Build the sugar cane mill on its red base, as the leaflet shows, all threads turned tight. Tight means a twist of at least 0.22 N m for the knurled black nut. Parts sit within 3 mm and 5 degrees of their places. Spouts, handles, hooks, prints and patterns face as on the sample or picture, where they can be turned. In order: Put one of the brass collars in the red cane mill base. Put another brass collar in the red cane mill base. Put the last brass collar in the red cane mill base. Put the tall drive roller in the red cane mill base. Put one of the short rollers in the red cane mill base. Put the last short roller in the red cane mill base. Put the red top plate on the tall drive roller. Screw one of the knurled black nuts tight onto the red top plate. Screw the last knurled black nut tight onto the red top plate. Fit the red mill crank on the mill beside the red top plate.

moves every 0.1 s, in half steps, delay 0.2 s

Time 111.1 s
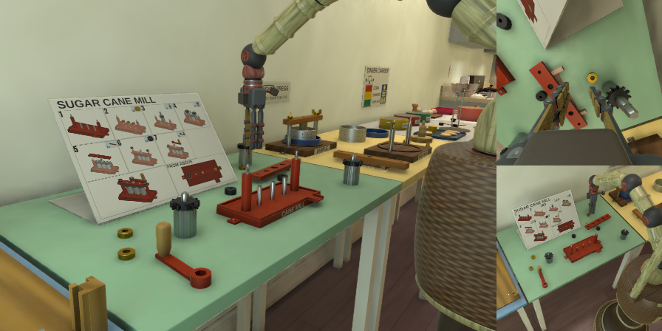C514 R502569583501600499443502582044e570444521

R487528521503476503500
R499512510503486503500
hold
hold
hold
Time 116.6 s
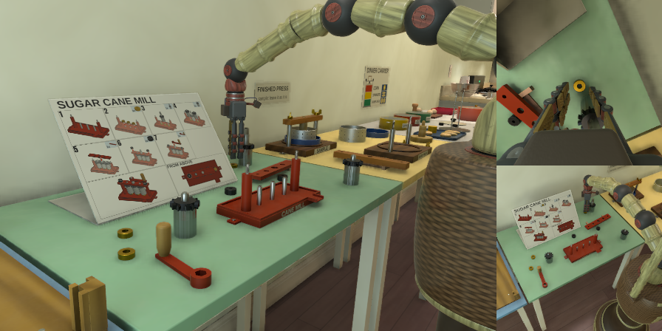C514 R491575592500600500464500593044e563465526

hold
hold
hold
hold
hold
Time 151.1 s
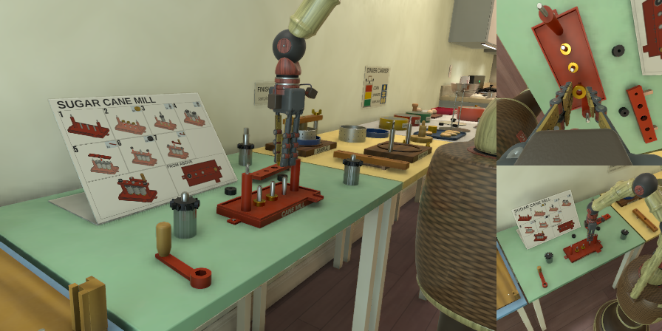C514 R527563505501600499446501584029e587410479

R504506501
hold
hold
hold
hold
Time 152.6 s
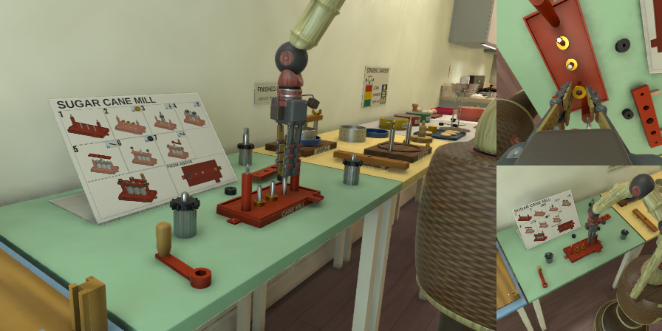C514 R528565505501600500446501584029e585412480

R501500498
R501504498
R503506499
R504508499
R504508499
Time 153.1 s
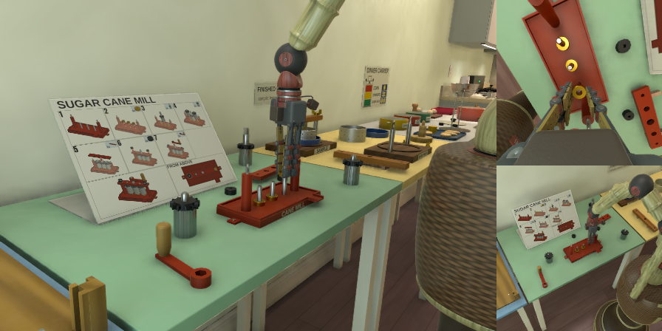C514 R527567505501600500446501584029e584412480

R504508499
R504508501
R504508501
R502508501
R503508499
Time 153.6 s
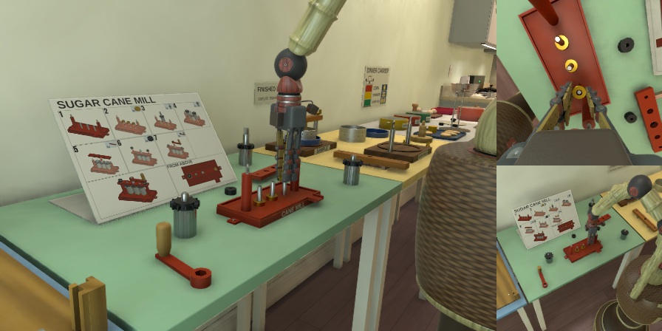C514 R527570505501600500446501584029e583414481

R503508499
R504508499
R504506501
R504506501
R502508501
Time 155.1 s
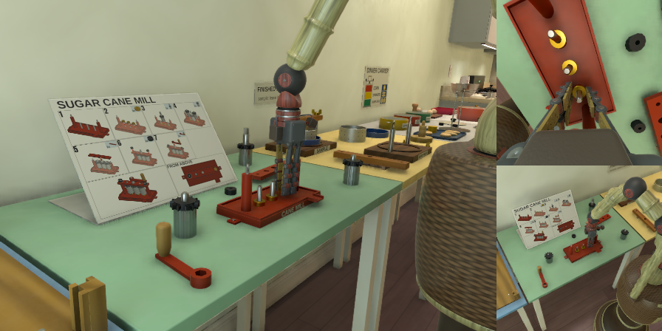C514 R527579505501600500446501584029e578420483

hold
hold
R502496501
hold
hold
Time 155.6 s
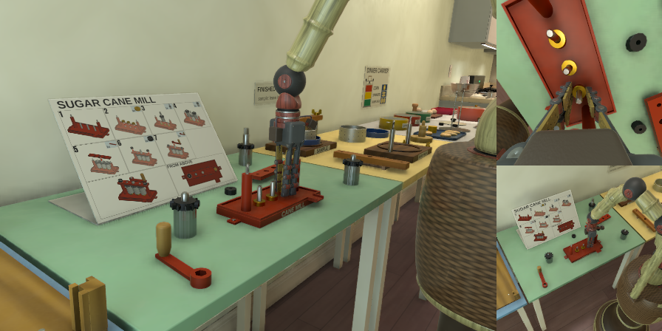C514 R527579505501600500446501584029e578420483

hold
R503498499500500500512
hold
hold
hold
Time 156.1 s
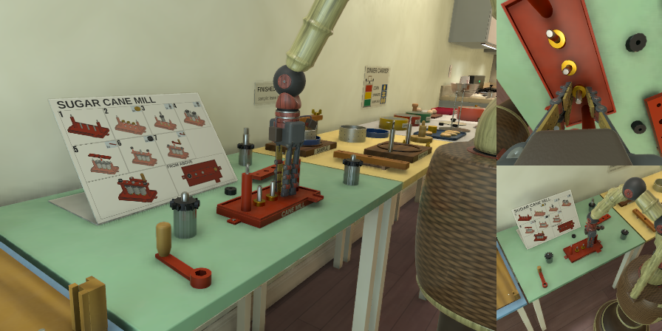C514 R527579505501600500446501584029e578420483

hold
hold
hold
hold
R504496501
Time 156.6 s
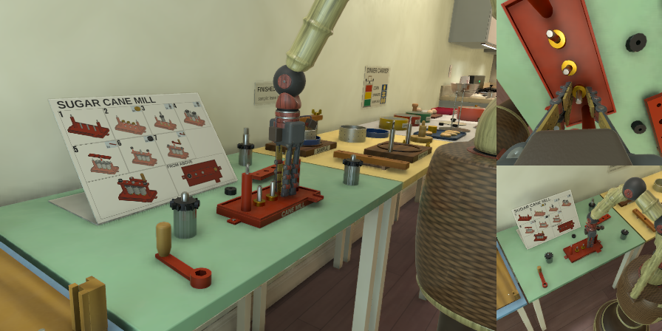C514 R527579505501600500446501584031e578420483

hold
R504492501
R504486499
R503470499
R503442499
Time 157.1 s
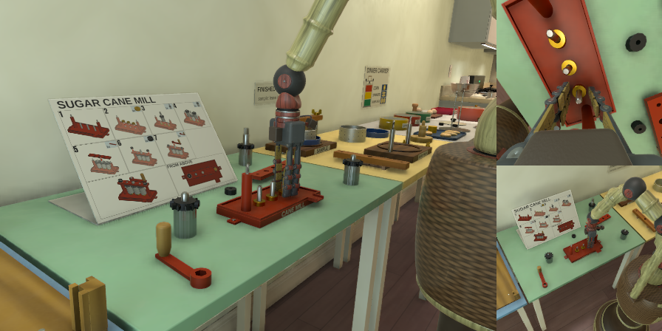C514 R527578505501600500446501584041e578419483

R502414501
R503396505
R502390513500500500500
R495392528
R489400545
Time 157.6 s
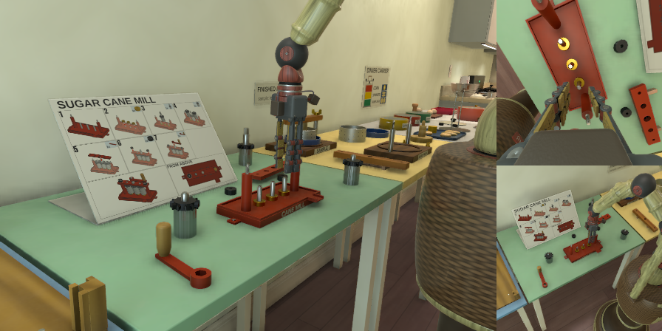C514 R527557506500600500446500584041e590407478

R483412564
R480424580
R478440592
R478454600
R476466604
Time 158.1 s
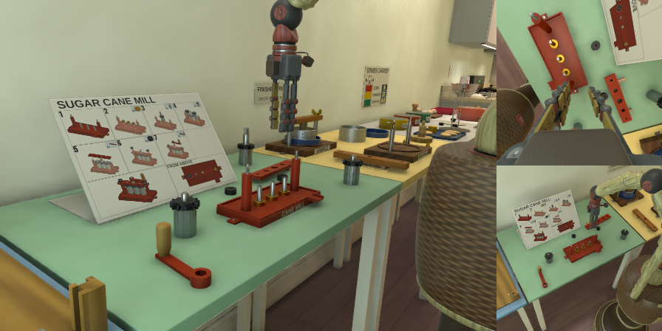C514 R522534526500600499446501584041e595402482

R474476603
R474486605
R474494605
R475500608
R475504608
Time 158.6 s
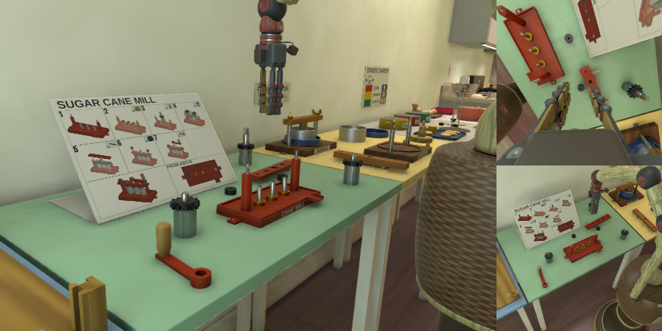C514 R515531551501600499446501584041e589410496

R476508606
R474514603
R474518603
R475524601
R475528601
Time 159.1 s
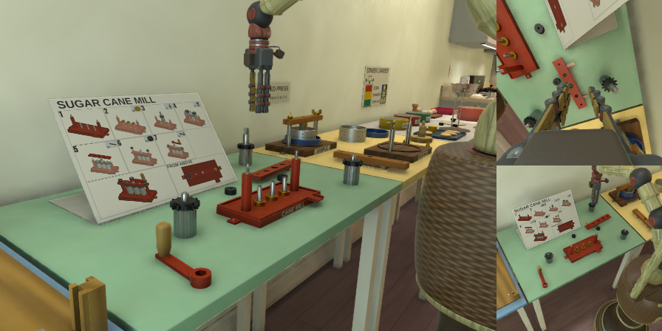C514 R507534579501600499446502584041e580426513

R478530592
R484532575
R489528551
R496518526
R500506506
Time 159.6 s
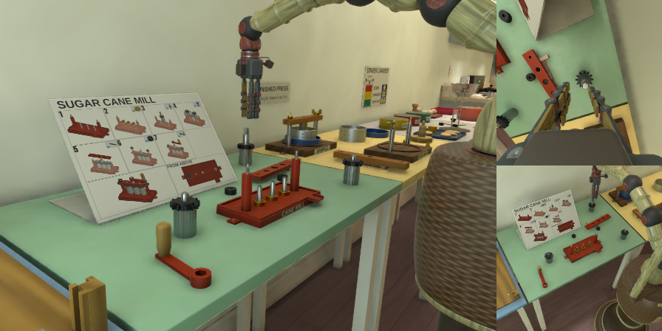C514 R501543602501600499446502584041e573449528

hold
hold
hold
hold
hold
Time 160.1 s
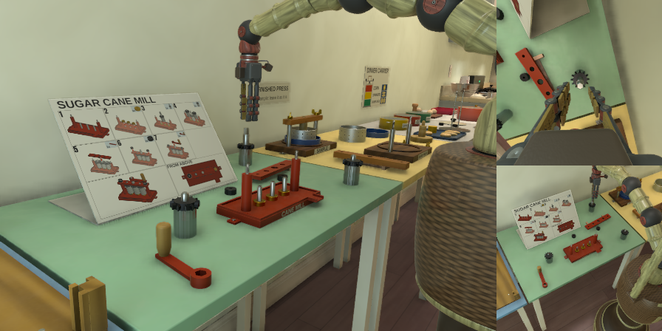C514 R501544603501600500446501584041e573450528

hold
hold
hold
R505496497
hold
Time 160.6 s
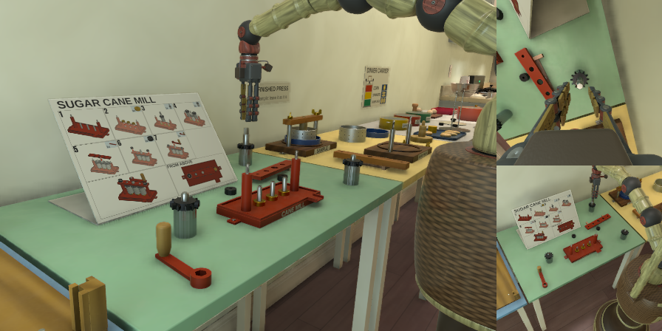C514 R501544603501600500446501584041e573450528

hold
R503506499500500500494
R501516498
R501534498
R500544500
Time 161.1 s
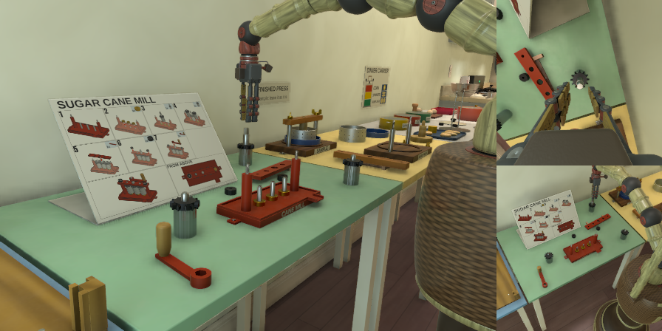C514 R501546603501600500446501584041e572451528

R503552499
R503552499
R505548497
R505544497
R504528499
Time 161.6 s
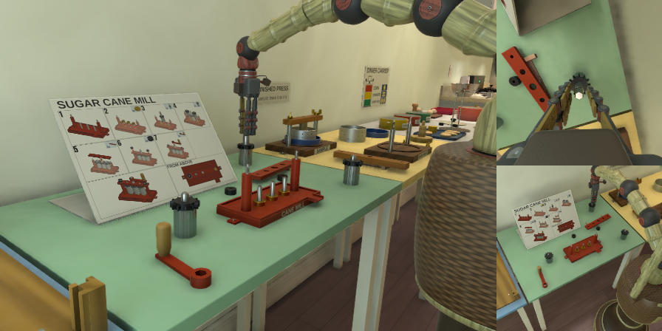C514 R501560603501600499446501584035e571458530

R503514499
hold
hold
hold
R504496499500500500475
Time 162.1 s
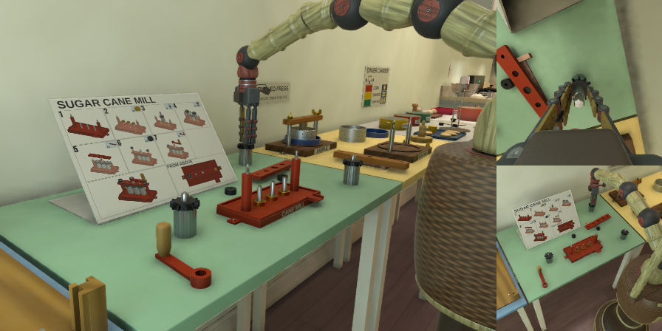C514 R501564603501600500446501584035e570460530

hold
hold
hold
R503496497
hold
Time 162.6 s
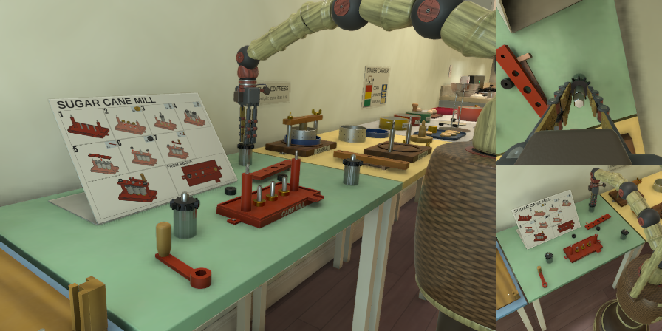C514 R501564603501600500446501584032e570460531

hold
hold
hold
hold
hold
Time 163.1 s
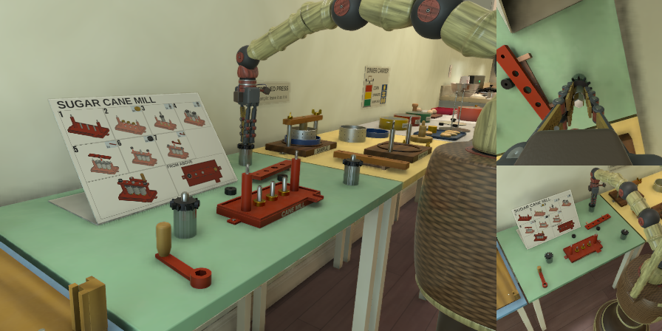C514 R501564603501600500446501584021e570460531

hold
R504492495
R505486491
R508474475
R511456453499502502500
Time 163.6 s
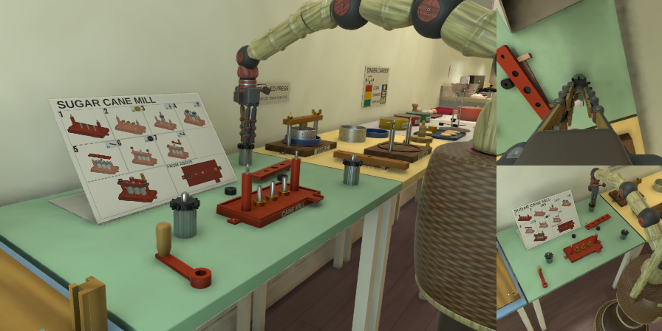C514 R501564602501600499446501584021e570459530

R513444428501504503500
R517440411500506500500
R518448401
R517454403498504499500
R517462403498504499500
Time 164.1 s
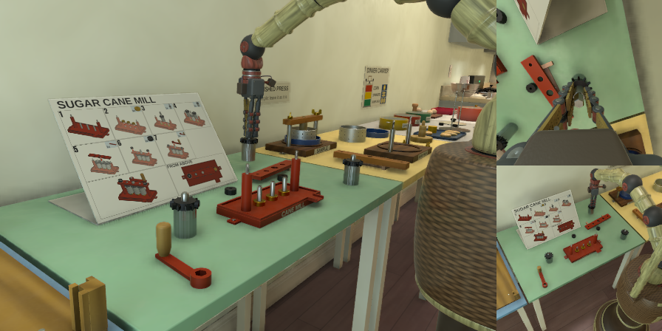C514 R504554583500600500448500586021e575438518

R519464403498506499500
R521464399
R521464397500504500500
R521466397500504500500
R519468397498506499500
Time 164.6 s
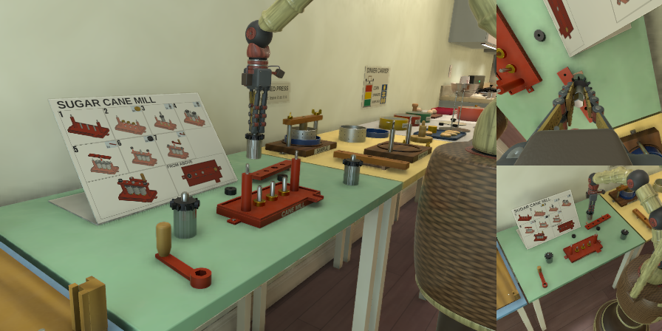C514 R509545554500600501452499588021e581420502

R519470399
R520474401499504497500
R521476399498504499500
R519476397498506499500
R519478397498506499500
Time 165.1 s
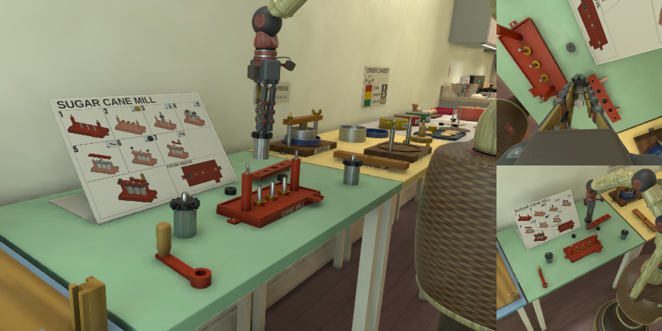C514 R513540527500600500456500590021e588409487

R519482397498504499500
R521490397498504499500
R521498399498506499500
R517508417498506499500
R512524443498504499500
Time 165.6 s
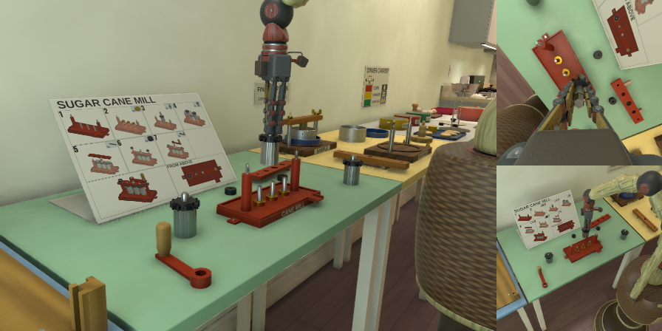C514 R517539502500600501460500592021e594402473

R508528471
R503518491500502500500
R500502500
hold
hold
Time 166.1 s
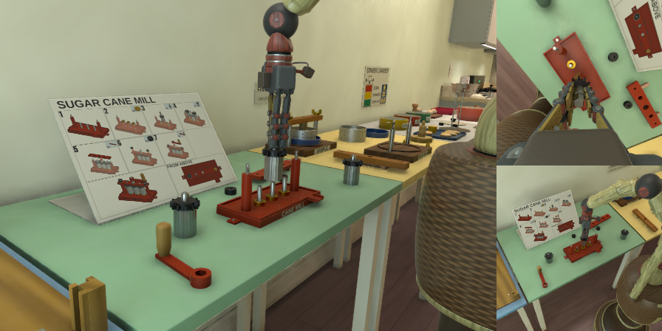C514 R518545494501600500462500593021e592404471

hold
hold
hold
hold
R503492503
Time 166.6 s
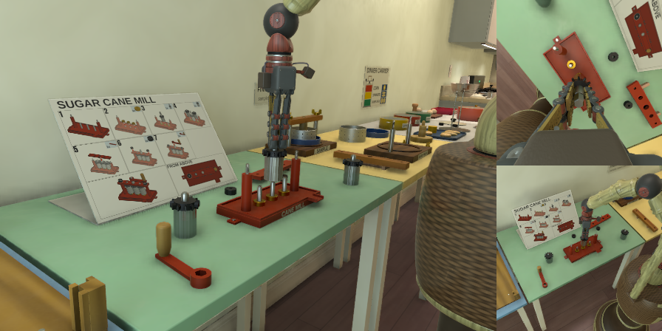C514 R519545494500600500462500593021e592404471

R503492503
hold
hold
hold
hold
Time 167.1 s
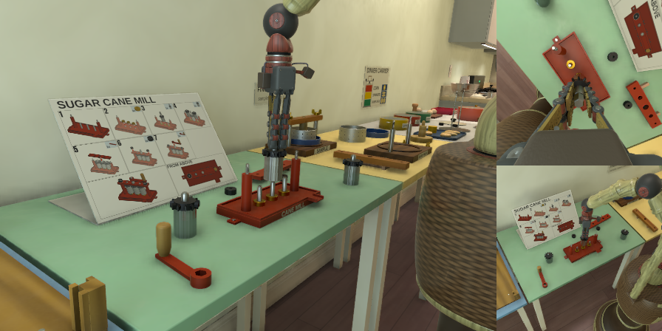C514 R519545494500600500462500593021e592404471

hold
R504494501500502500500
R504496501500504500500
R504498501500506500500
R502500501
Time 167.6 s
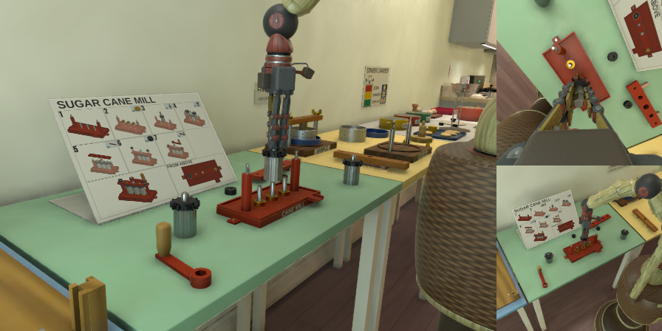C514 R519546494501600500464500593021e592404471

R502502501
R502504501
R504504501
R504504499
R504504501
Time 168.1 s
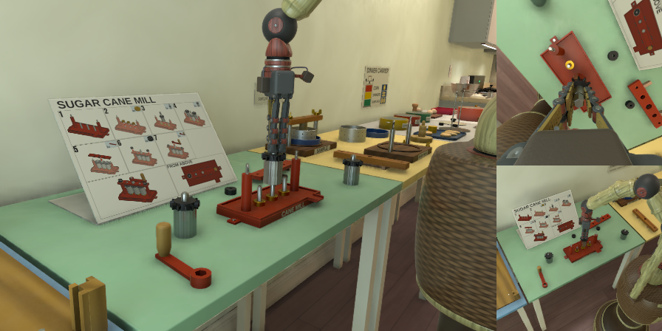C514 R519548494501600500465501594021e590405472

R502504501
R502502501
R504502499
R504502499
R504504501
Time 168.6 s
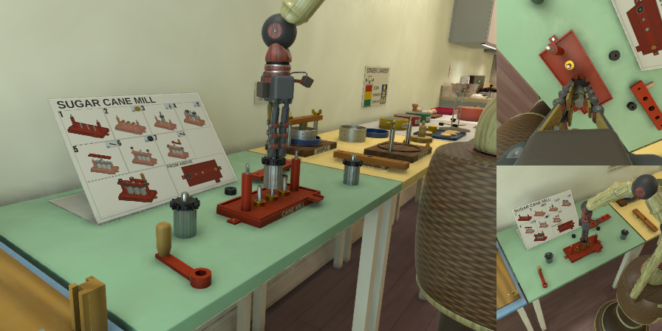C514 R519551495501600500465500594021e589406472

R502504501
R502504501
R503502499
R503502499
R504502501
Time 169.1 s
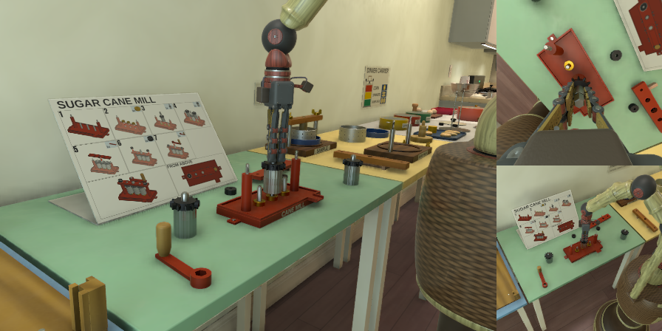C514 R518554495501600500465500594021e587408472

R504504501
R504500501499500502500
R502498501
hold
hold
